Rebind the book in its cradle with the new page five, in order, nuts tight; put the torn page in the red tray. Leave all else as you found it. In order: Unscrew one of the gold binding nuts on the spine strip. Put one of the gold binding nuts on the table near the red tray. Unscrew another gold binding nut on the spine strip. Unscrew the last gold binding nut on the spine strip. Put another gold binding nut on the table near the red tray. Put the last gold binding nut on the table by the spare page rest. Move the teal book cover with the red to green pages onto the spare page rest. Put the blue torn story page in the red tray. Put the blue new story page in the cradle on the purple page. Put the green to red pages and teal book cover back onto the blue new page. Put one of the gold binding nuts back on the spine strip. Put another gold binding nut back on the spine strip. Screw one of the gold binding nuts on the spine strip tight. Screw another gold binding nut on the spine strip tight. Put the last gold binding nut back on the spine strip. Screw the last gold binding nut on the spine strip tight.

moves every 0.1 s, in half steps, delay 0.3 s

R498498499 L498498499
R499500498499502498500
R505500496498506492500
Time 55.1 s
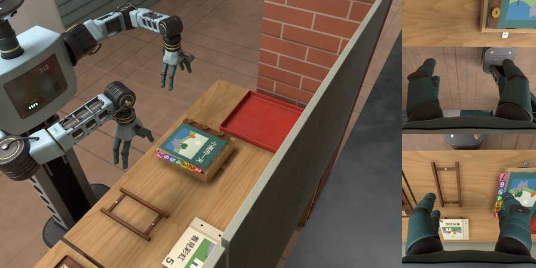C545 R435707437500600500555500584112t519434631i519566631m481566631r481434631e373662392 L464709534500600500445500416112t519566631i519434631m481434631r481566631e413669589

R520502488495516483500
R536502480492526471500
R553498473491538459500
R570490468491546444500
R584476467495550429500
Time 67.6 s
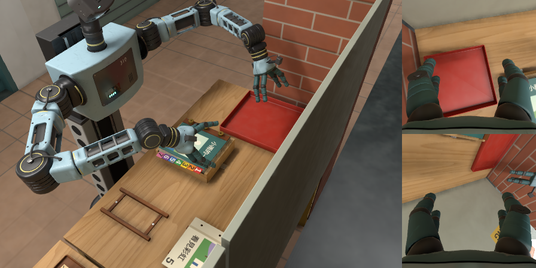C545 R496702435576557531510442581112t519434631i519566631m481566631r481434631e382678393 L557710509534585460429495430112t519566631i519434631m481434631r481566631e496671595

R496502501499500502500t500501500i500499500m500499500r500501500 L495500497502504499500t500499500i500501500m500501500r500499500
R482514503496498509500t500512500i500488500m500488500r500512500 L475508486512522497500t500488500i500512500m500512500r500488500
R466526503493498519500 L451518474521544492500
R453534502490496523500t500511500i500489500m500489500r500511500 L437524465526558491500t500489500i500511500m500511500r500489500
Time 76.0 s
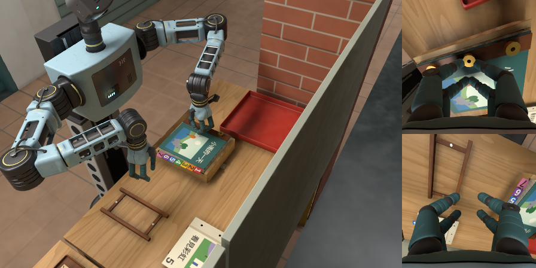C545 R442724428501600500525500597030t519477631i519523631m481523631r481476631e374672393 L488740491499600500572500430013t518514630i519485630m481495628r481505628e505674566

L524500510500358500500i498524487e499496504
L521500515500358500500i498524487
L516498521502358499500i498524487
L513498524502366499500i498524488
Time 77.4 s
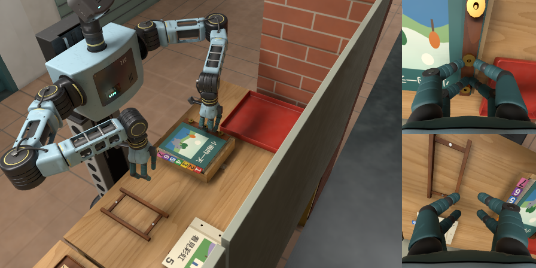C545 R442724428500600500525500597030t519477631i519523631m481523631r481476631e374672393 L497740493500600500545500589012t518514630i519486630m481495628r481505628e505674568

L488496495500570500500t501510500i500490500m500486501r500514501
L485498490500606500500t501511500i500489500m500485502r500515502e501496481
L483500490500628500500t501505501i500495501m500488502r500512502e501496481
L479500493500636500500m500493501r500507501e501494487
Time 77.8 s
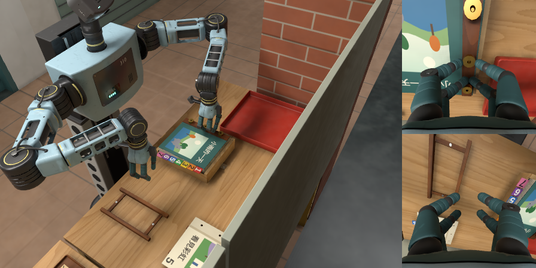C545 R442724428500600500525500597030t519477631i519523631m481523631r481476631e374672393 L496739492500600500557500582022t518519630i519481630m481491629r481510629e505674568

L477498498500638500500m500496501
L476498502500638500500t500499500i500501500
L477498506500638500500
L480500510500638500500m500499500
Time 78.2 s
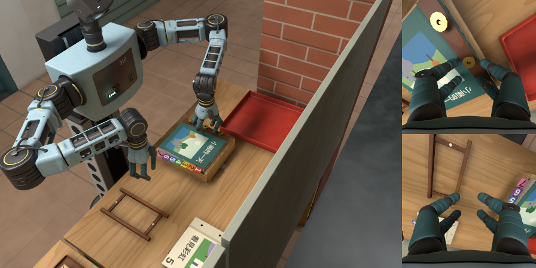C545 R442724428500600500525500597030t519477631i519523631m481523631r481476631e374672393 L494740491500600500596500528036t519526631i519474631m481478630r481523631e505674566

L483500515500638500500e500498506
L484500519500638500500r500501500e499494513
L489500522498638501500e498494515
L494500522498638501500
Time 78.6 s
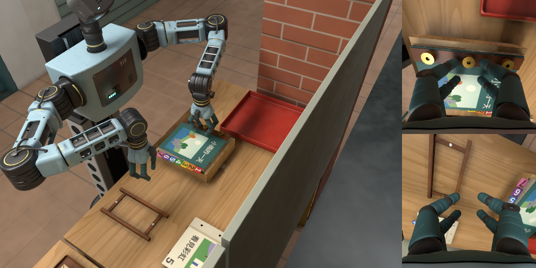C545 R442724428500600500525500597030t519477631i519523631m481523631r481476631e374672393 L490739491500600500583500444035t519525631i519475631m481476631r481524631e505674565

L498498523500638500500
L502498524500638500500
L508498523500638500500
L512500520500638500500
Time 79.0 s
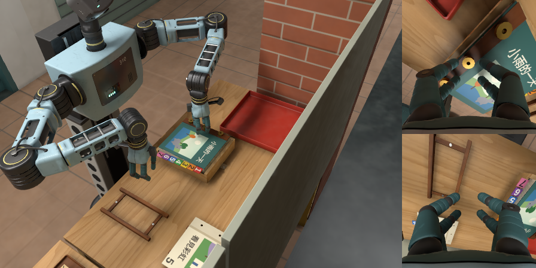C545 R442724428500600500525500597030t519477631i519523631m481523631r481476631e374671393 L488739495500600500510500400035t519525631i519475631m481475631r481525631e505673568

L516500514500638500500e497494513
L520500511498638501500
L521498507498638501500
L519500503500638500500t500499500
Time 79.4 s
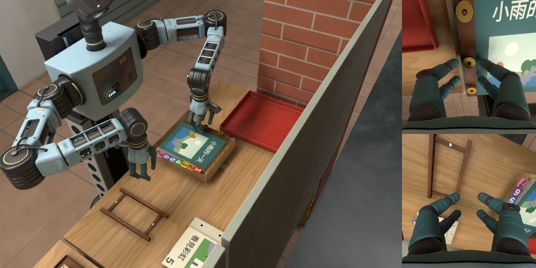C545 R442724428500600500525500597030t519477631i519523631m481523631r481476631e374671393 L489739499500600500422500437035t519525631i519475631m481475631r481525631e504673573

L520500497499638498500t500496499i500506499m500506499r500495499
L519500493499638498500t500498500i500502500m500502500r500498500
L516500489500638500500t500496499i500506499m500506499r500494499e502496485
L513500486500638500500t500496500i500503500m500503500r500497500e503496481
